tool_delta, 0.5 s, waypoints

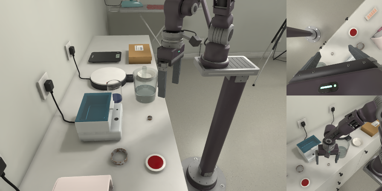R 93 362 570, 0 100 -10, -50 -8 -86, 110. Camera 570, 0 58 82, 100 0 0

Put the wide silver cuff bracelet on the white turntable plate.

R493546517454503564475
